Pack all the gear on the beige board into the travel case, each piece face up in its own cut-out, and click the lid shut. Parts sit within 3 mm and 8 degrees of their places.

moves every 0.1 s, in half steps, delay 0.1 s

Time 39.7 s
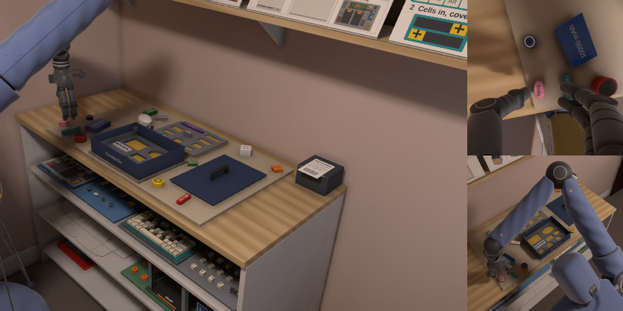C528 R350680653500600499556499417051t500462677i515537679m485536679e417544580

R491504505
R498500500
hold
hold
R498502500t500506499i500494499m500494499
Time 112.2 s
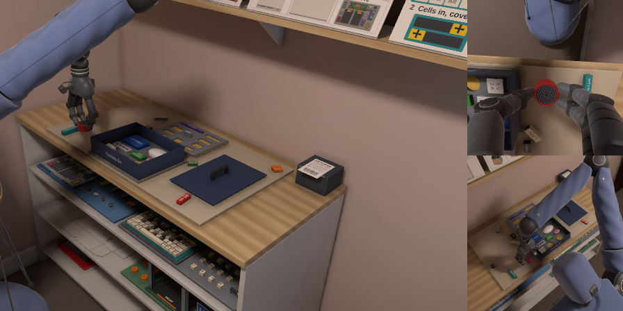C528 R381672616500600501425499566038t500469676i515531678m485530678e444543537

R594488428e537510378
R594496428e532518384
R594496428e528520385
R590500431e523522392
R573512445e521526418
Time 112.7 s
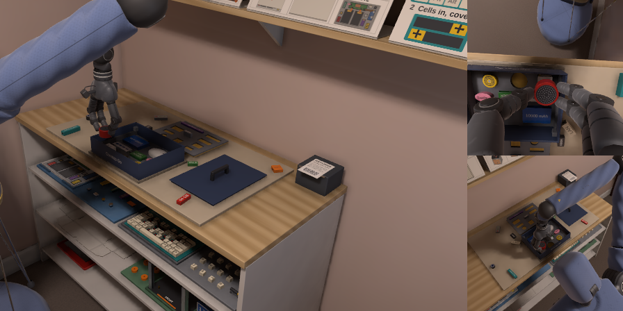C528 R406668597499600501425499566038t500469676i515531678m485530678e453545504

R553526460e518530448
R530542478498498498500e519532481
R512552490e519532505
R500546498e518528513
R498532500e513522510
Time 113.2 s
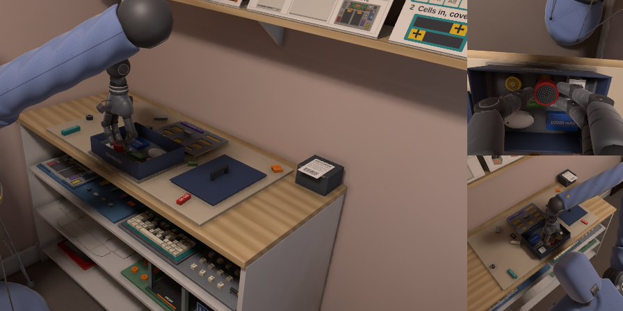C528 R419677587499600501425499566038t500469676i515531678m485530678e458552492

R496516499
hold
hold
hold
hold
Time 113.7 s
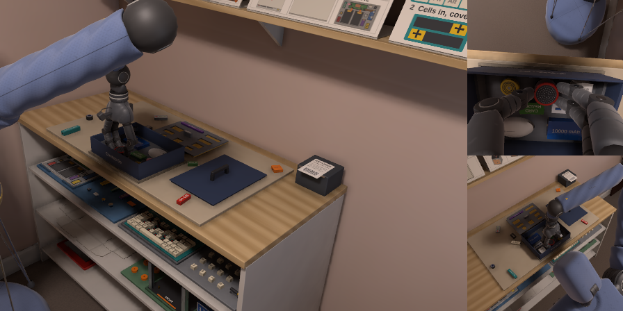C528 R419682587500600500425500566038t500469676i515531678m485530678e459555494

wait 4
R498498500
R496502499500502500500
R496504497502502500500
R496508497
R496508497
R496510501
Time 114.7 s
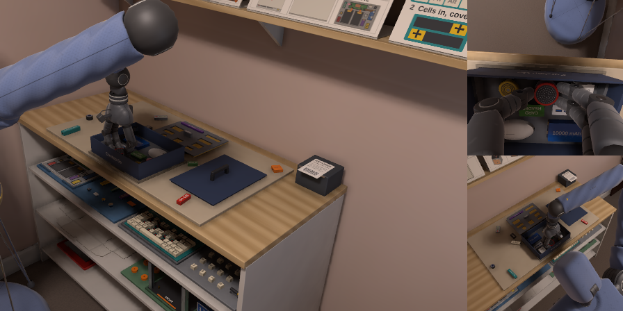C528 R419683586500600501425499566038t500469676i515531678m485530678e460556493

R498508502
R498506500
R498504500
hold
hold
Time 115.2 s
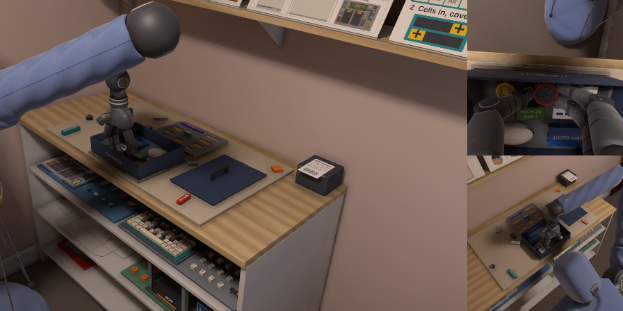C528 R419686586500600501425499566038t500469676i515531678m485530678e461558494

Rt500514496m500488497
Rt500507499i500494499m500494499
Rt500499500i500501500m500501500
Rt500499500i500502500m500502500
Rt500498500i500503500m500503500
Rt500497500i500503500m500503500
hold
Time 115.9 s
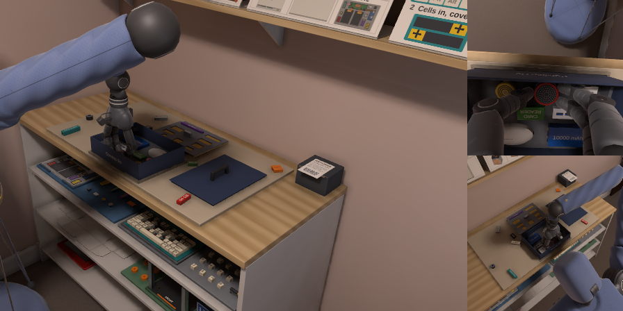C528 R419686586500600501425499566043t500467677i515533678m485532678e461558494

Rm500502500
Rt500499500
Rt500499500
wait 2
R498486500i500499500m500499500
R498472500
R496456499e487476482
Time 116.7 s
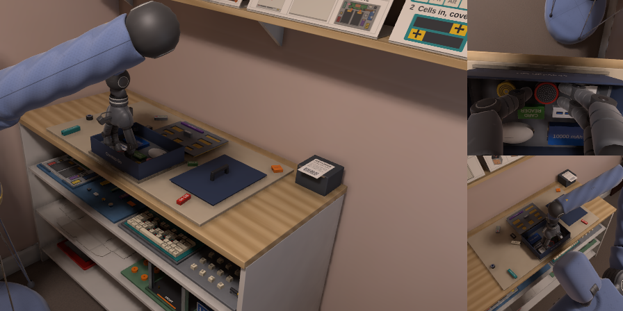C528 R419684586500600501425499566048t500464677i515535678m485535678e461557494

R498448498
R512450488
R531460472500498500500
R552470451500496500500e494506418
R569480436498496500500e495514404
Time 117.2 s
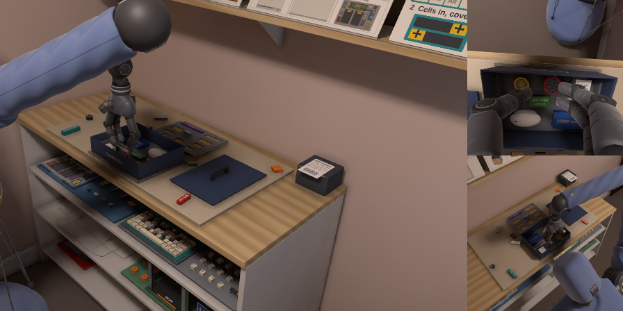C528 R424673582500600502425499566048t500464677i515534678m485534678e457552485

R581486423498494500500e494526394
R589492419498494498500t500501500e495534390
R592494417498494498500e492536394
R592498415496494497500e491540403
R592506415496494497500e490544409
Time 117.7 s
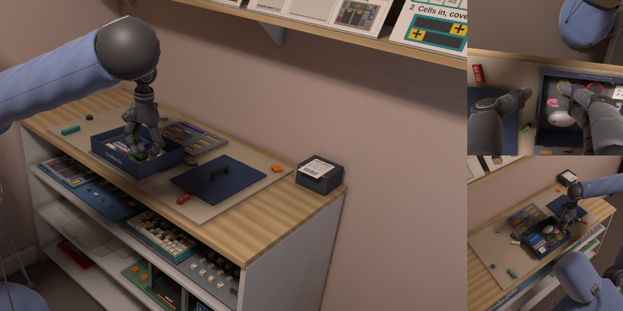C528 R446671561499600502421498562047t500465677i515534678m485534678e455559457

R590514417498494498500e489546417
R590524417498494498500e490550424
R589532419497494495500e491550430
R578536429497494495500e494548446
R561534443e496540461
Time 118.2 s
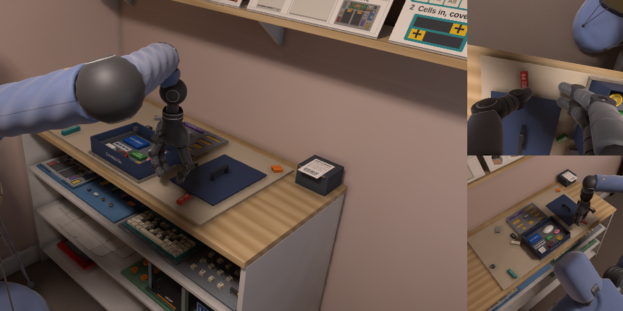C528 R468676541499600501418499557047t500465677i515534678m485534678e452571435

R538532463498496498500
R519526481498498498500
R507514495
hold
hold
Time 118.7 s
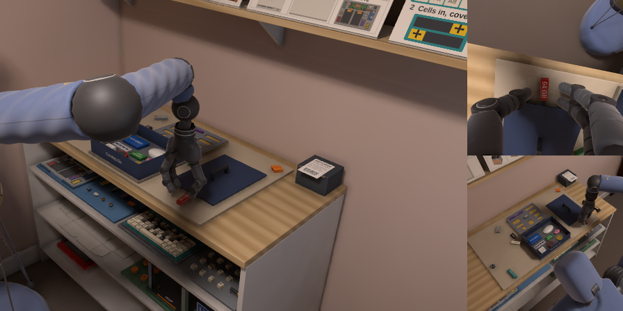C528 R478684532500600500417500555047t500465677i515534678m485534678e452578429

hold
hold
R498502500t500509500i500491500m500491500
R500506502500498500500t500503499i500498499m500498499
R500510502t500508498i500494498m500494498
R500514502t500505500i500494500m500495500
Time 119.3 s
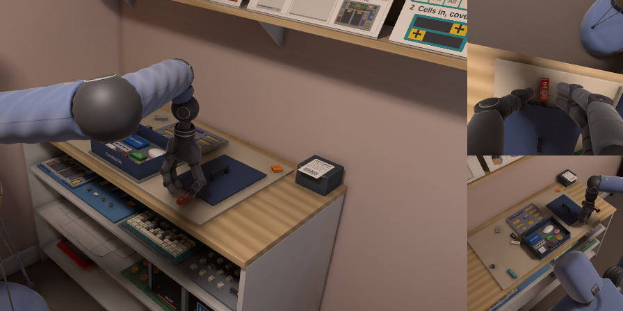C528 R478685532500600500416500555037t500470677i515529678m485529678e452578430

R500518502t500503501i500496501m500496501
R498518500t500503501i500497501m500497501
R498512500500498498500t500502500i500498500m500498500
R498508500t500509497i500493498m500493498
R498502502500500500500t500502499i500498499m500498499
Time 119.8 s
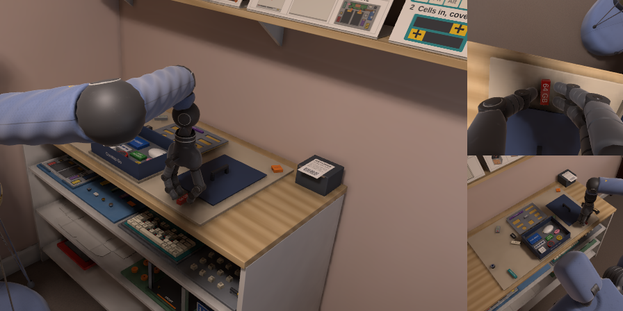C528 R478690532500600500416500554028t500475677i515525678m485525678e453580430

Rt500499500i500500501m500499500
Rt500496502i500502501
Rm500501501
Rt500502501i500496500m500497501
Rt500505500i500495500m500496500
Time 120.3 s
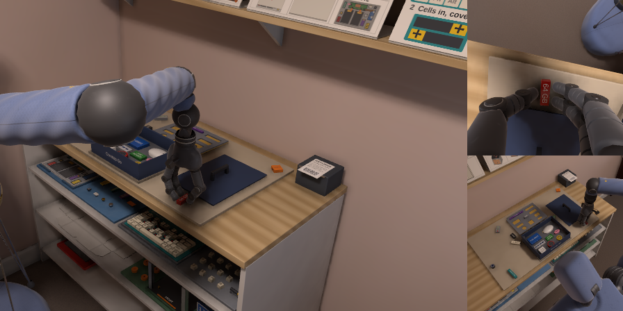C528 R478690532500600500416500554025t500476677i515523678m485523678e453580430

Rt500505500i500495500m500495500
R496498499t500506500i500495500m500494500
Rt500505500i500495500m500495500
Rt500501500i500499500m500499500
Rt500507497i500496498m500496498
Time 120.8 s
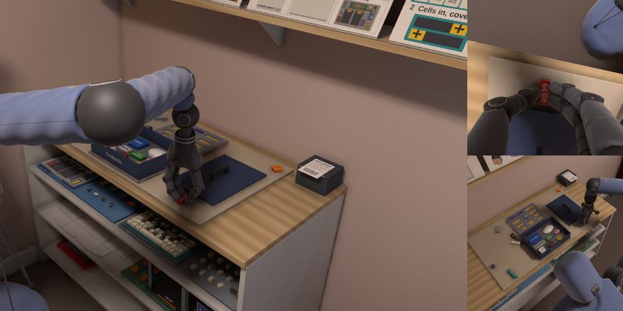C528 R478690532500600500416500554015t500480678i515517679m485518679e453580430

Rt500513494i500492496m500491496
Rt500517493i500488495m500488495
R498494502
R498486502
R498474502e494490497
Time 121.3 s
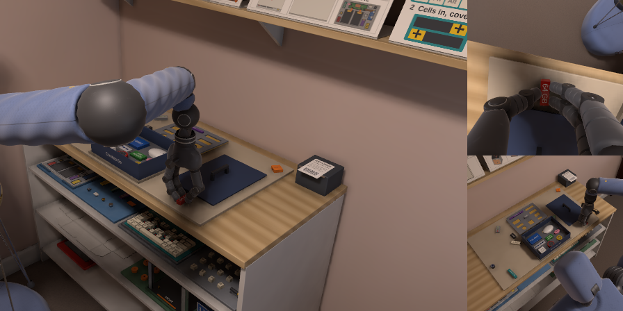C528 R478690532500600500416500554013t500482676i515517678m485517678e453580430

R494460511500496500500e495480505
R489450529500490500500e500472516
R483450556500480498500e509462546
R479458582500472500500e515454571
R474462603500464500500e520450594
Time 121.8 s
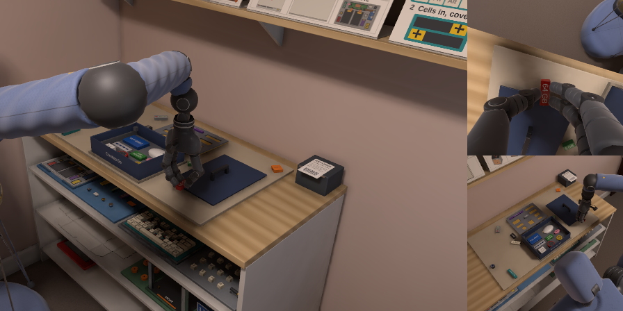C528 R476680541501600500411500545013t500482676i515517678m485517678e453574435

R470466615500460500500e520452604
R467466620500458500500e517454610
R467470622502456500500e513460611
R469476621502456500500e511468611
R469484621502458500500e509472613
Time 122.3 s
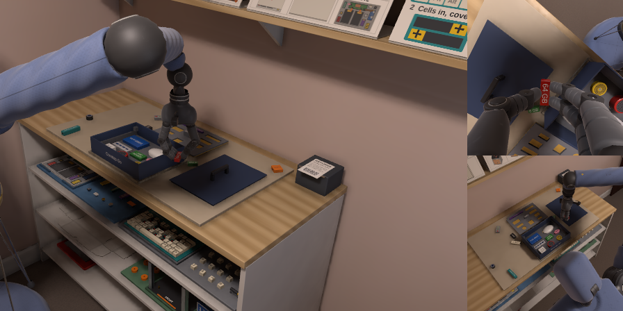C528 R469672571500600500400500509012t500482676i515517678m485517678e457559464

R469492621502458500500e505480612
R467494620502458500500e501484611
R467496620502458500500e499490613
R469496621502458500500e495492613
R470502619502458498500e490496614
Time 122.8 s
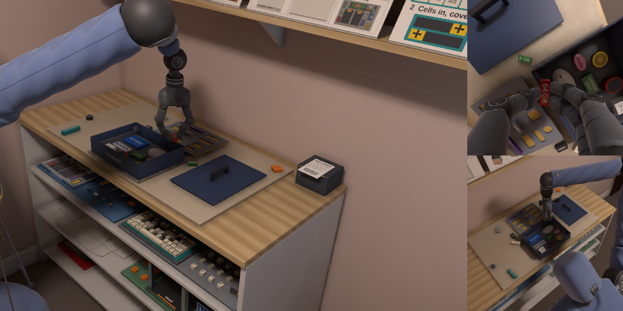C528 R462671603500600499404500471012t500482676i515517678m485517678e458552496

R470508619502458498500e487500613
R469518621504456501500e484508617
R469528621502458500500
R473534609502462498500
R475534593502468498500
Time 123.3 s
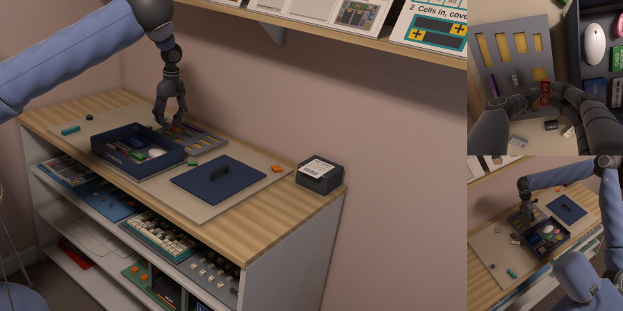C528 R455676635500600499422499437012t500482676i515517678m485517678e453552528

R482532564504476499500
R488530539504486499500
R496518516502494498500
R499508506
hold
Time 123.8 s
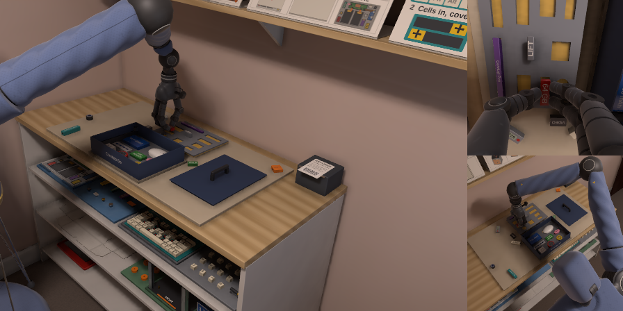C528 R452683648500600500433500426012t500482676i515517678m485517678e451557544

hold
hold
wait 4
R496500499
R496502497500498500500
R498506498e499504506
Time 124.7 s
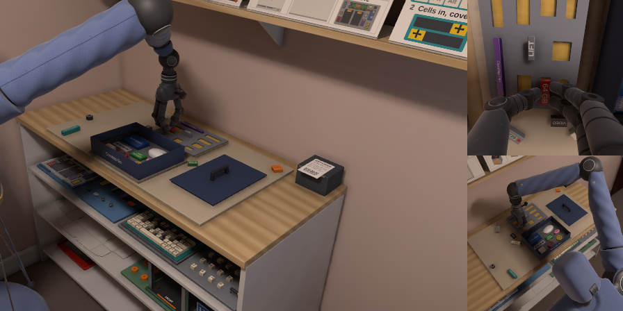C528 R452684648501600501433501426012t500482676i515517678m485517678e451557544

R498508500
R496506501
R498504500
hold
hold
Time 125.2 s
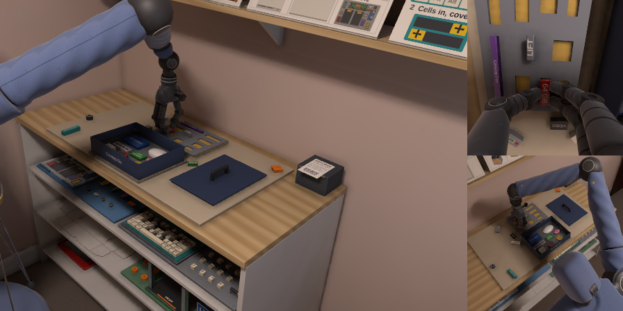C528 R452686648500600501434501425012t500482676i515517678m485517678e451558544

hold
Rt500511496i500491497m500491497
R496498501t500504499i500497499m500497499
Rt500499500i500501500m500501500
Rt500498500i500502500m500502500
Rt500497500i500503500m500503500
hold
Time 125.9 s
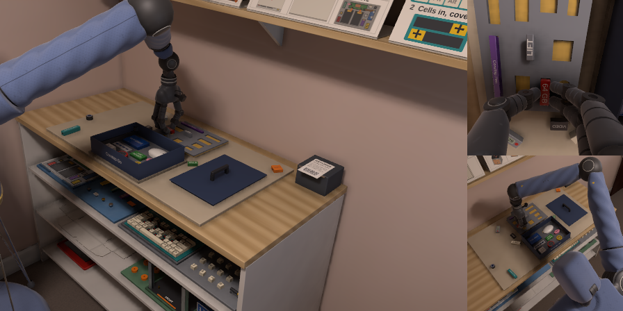C528 R452686648500600501434501425016t500480677i515518678m485519678e451558545

hold
Ri500502500m500501500
Rm500501500
Rt500499500
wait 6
R498492500t500492500i500508500m500508500
R496486501t500486500i500514500m500514500
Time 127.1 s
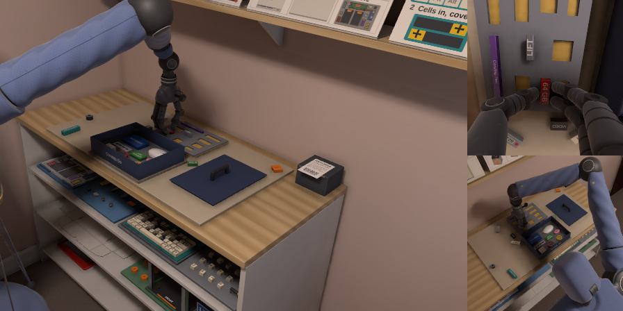C528 R452686648500600501434501425022t500477677i515522678m485521678e451558545

R485478504
R469472507
R443468515
R417470524
R396476530e471486542
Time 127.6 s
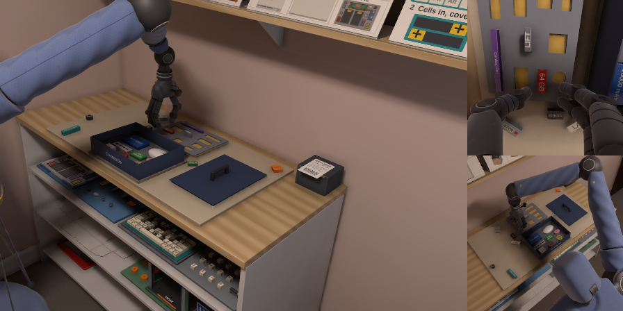C528 R448682649500600501434501425049t500463677i515535678m485535678e449555545

R385482535
R379492536
R377502534
R379506536e466506564
R379504536500500502500
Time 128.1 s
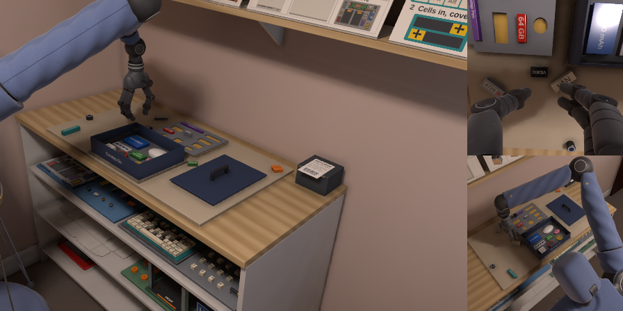C528 R417678658501600501434501425050t500463677i515535678m485535678e441552558

R379504536
R379504534
R381504534e453510568
R384506533e449510567
R396508529500500502500e454514560
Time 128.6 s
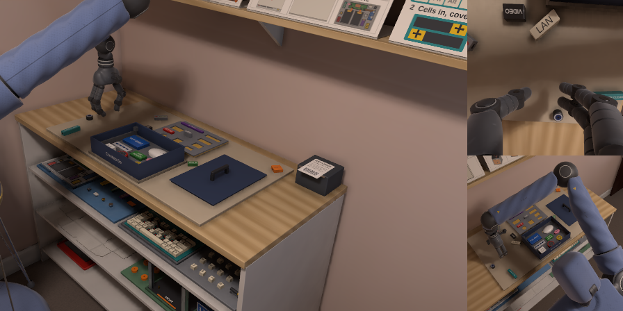C528 R386680668501600500434501425050t500463677i515535678m485535678e430553575

R418512522
R447510516
R472510508
R488504502
R494500499500500500500
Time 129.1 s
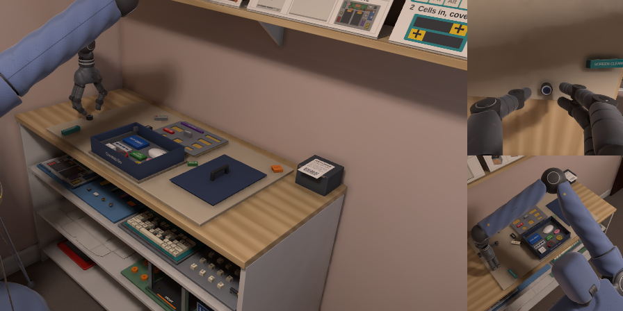C528 R368682673500600500433500425050t500463677i515535678m485535678e421556586

hold
hold
hold
R498502500t500506500i500495500m500495500
R498506500
R498512502t500506500i500495500m500495500
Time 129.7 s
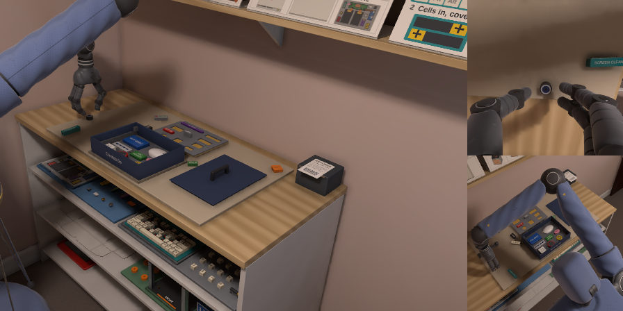C528 R367683673500600500433500425048t500464677i515535678m485535678e421556586

R498516502t500506500i500495500m500495500
R498518500t500506500i500495500m500495500
R498518500t500506500i500495500m500495500
R498514500t500506500i500495500m500495500
R498508500t500506500i500495500m500495500
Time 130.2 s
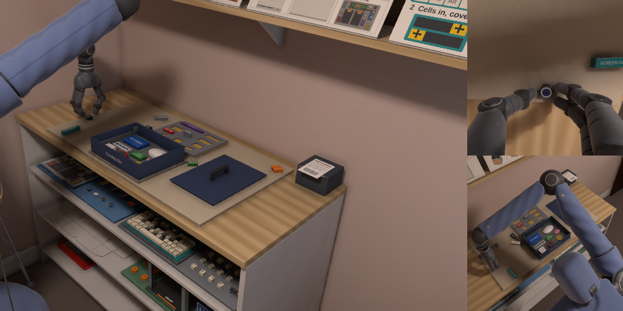C528 R367688674500600500433500425030t500474677i515527678m485527678e421559588

R498502500t500506500i500495500m500495500
Rt500506500i500495500m500495500
Rt500501500i500495500m500499500
Ri500499500
Rt500507497i500496498m500494498
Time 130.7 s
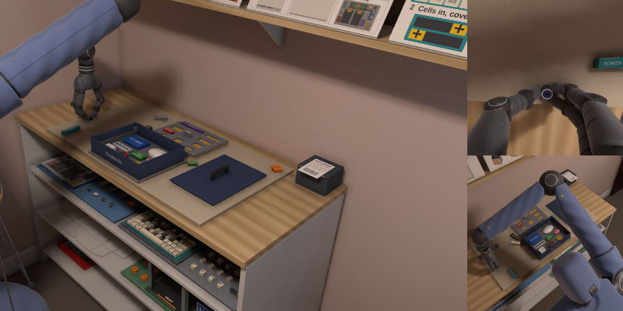C528 R367689674500600500433500425019t500480678i515521678m485522679e422560588

Rt500514495i500493497m500490497
Ri500492497
hold
Rm500490497
R496488499
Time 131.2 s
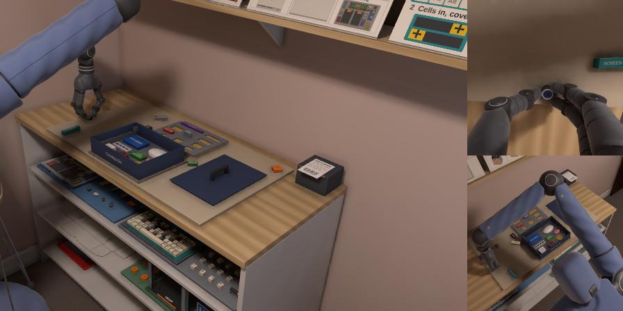C528 R367689674500600500433500425016t500482677i515520678m485521678e422560588

R498476498500502500500
R509462495500506500500
R526456488500510500500
R552462478500518500500e529480458
R576472467500528500500
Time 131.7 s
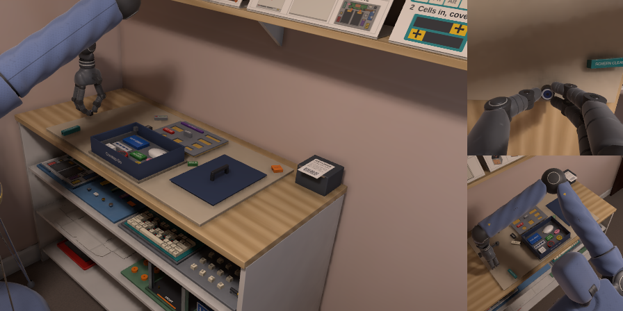C528 R369682672500600500431500428016t500482677i515520678m485521678e423557585

R596482458500536500500
R606490454500540500500
R613492451498542500500e560508426
R613490451498542500500e554506425
R611488452498542500500e552508425
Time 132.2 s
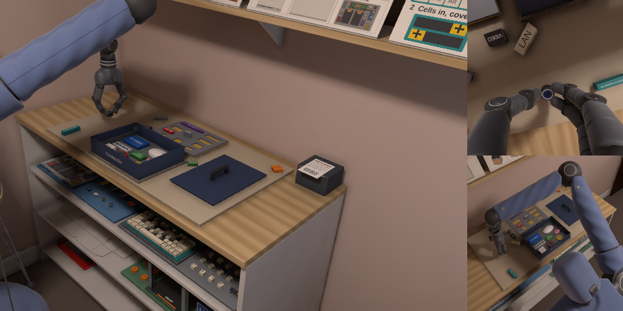C528 R395678661499600500411500454016t500482677i515520678m485521678e438556567

R611490452500542498500i500492497e549510429
R611492452498542498500t500512495i500491497m500489496e545512430
R611492452498540498500e541514431
R613500453498540500500t500513495m500488496e539518433
R606508454500540500500e538522439
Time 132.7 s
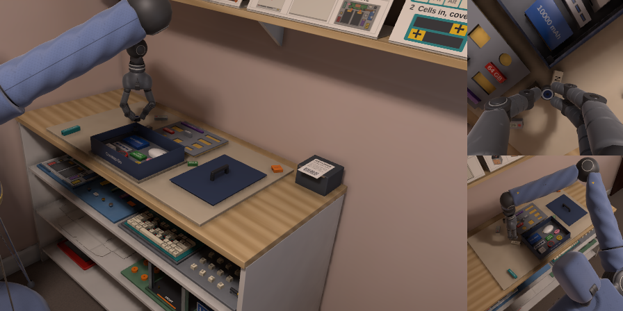C528 R425676648499600500400499490016t500482677i515520678m485521678e451558546

R593518460500536498500i500490497
R574524469498528498500
R545526481498518498500t500515493i500489496m500487495
R522520489500510498500
R507512495500504498500
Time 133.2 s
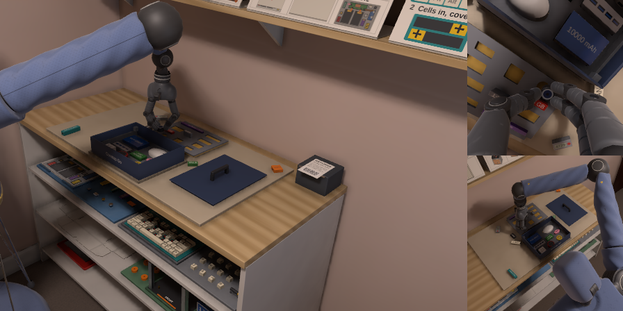C528 R447682639499600500402499519016t500482677i515520678m485521678e458564534

Rt500515494
hold
hold
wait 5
R498498502
R499500504
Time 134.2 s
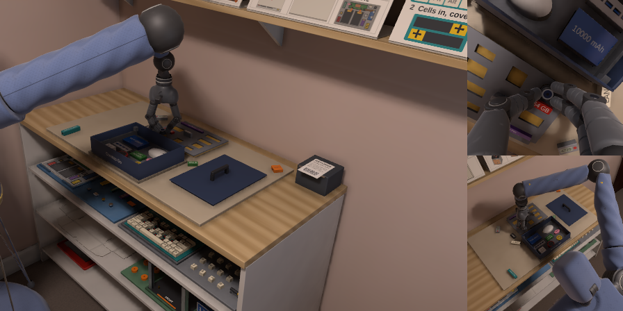C528 R448683638500600500402500520015t500482676i515520678m485521678e459566533

R499502504
R499502504500498500500
R498504502
R498504502
R498504500
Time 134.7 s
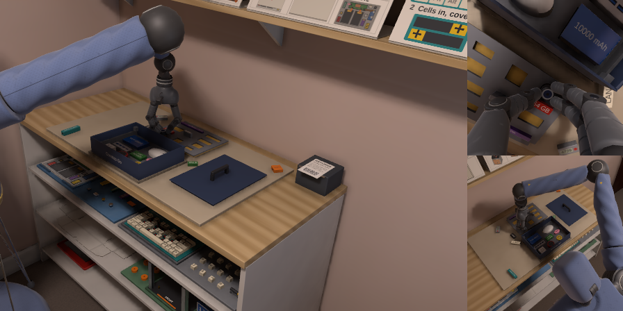C528 R449685639500600500402500519015t500482676i515520678m485521678e459566534

hold
R498500500
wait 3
Rt500507497i500494498m500493498
Rt500501500i500499500m500499500
Rt500499500i500502500m500502500
Rt500498500i500503500m500503500
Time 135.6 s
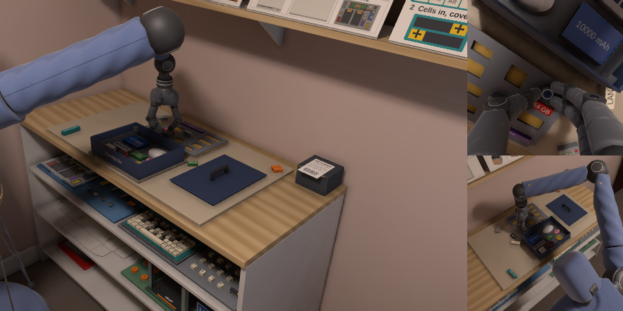C528 R449686639500600500402500519017t500481676i515520678m485521678e460567534

Rt500497500i500504500m500504500
Rt500495500i500503500m500502500
Ri500501500m500500499
Rt500497500m500499500
hold
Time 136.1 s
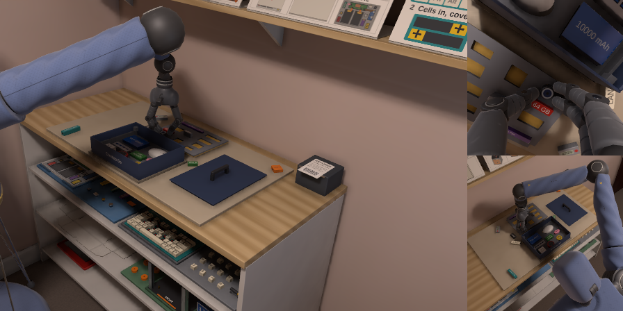C528 R449686639500600500402500519025t500477677i515524678m485525678e459567534

Rt500499500
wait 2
R496490499t500492500i500508500m500508500
R498482500t500483500i500516500m500516500
R509474495t500484500i500516500m500516500
R524472490500498500500i500511500e498488486
R550480477500494500500e502490474
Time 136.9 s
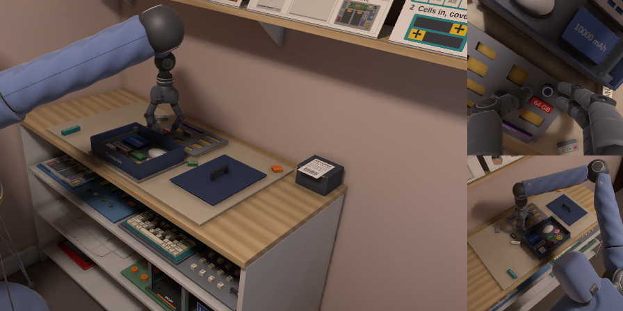C528 R450683638500600501402500519052t500461677i515536678m485536678e459566533

R574490465500490500500e507496465
R596496456500486500500
R609498452500486500500
R613498449498486498500
R613498449498486498500e509504467
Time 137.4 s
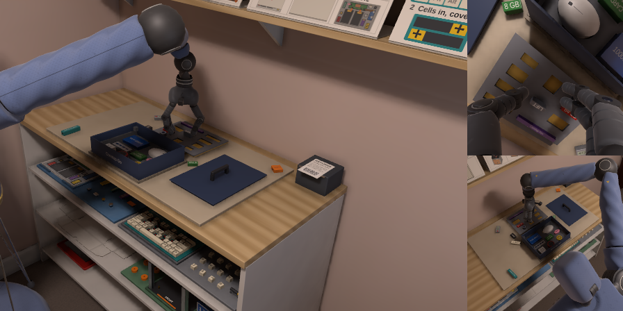C528 R470680629499600501401499510061t500458677i515541678m485541678e461564523

R613496449500486498500e507502471
R611496448500486498500e506504475
R611496448500486498500
R613496449500484498500
R613498449498484498500
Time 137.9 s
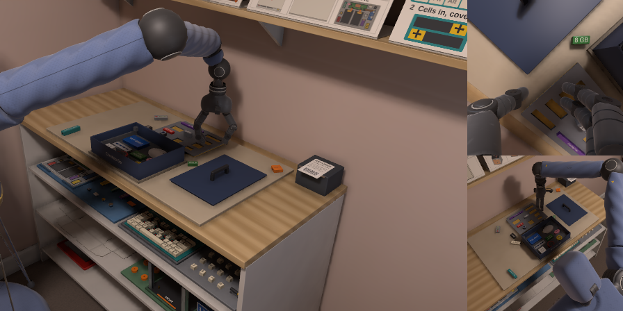C528 R501680615499600500400499497061t500458677i515541678m485541678e463565515

R613498449499486496500e503510507
R613496451501486496500e504512515
R611496450500486498500e507524519
R611498448498486498500e514546524
R609500450499486496500
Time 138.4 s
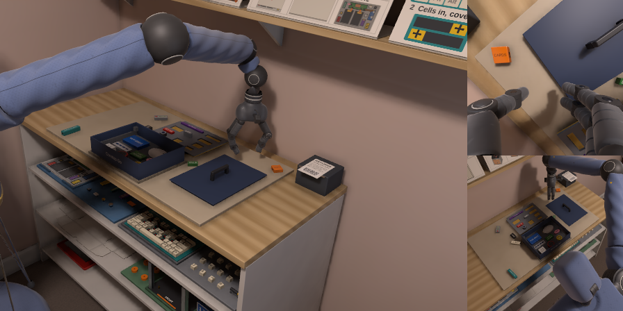C528 R531680601499600500401499483061t500458677i515541678m485541678e464568516

R596504456501488496500
R572508467500490498500
R544512480498494498500
R522514491
R507508497
